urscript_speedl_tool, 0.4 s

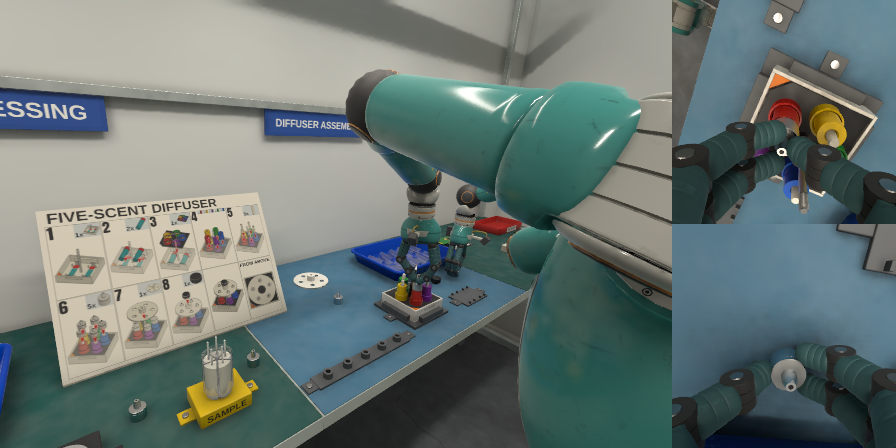R 394 415 956, -5 100 -5, -63 -7 -78, 13, tips 0 -15 145, 12 15 146, -12 16 146. L 210 332 714, 7 100 0, -87 6 49, 0, tips 0 10 144, 12 -7 144, -12 -7 145. Base. Camera 436, 1 28 96, 100 -5 0

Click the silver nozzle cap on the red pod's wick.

speedl(in_tool([0.000, 0.000, 0.000, 0.00, 0.00, 0.00]), a=5) # right
rq_move(255) # right
set_thumb([0.000, 0.000, 0.000]) # right
set_index([0.000, 0.000, 0.000]) # right
set_middle([0.000, 0.000, 0.000]) # right
speedl(in_tool([0.001, 0.001, -0.005, 0.00, 0.00, 0.00]), a=5) # left
rq_move(255) # left
set_thumb([0.000, -0.003, -0.002]) # left
set_index([0.000, 0.002, 0.000]) # left
set_middle([0.000, 0.003, -0.002]) # left
set_base([0.000, 0.000, 0.000])
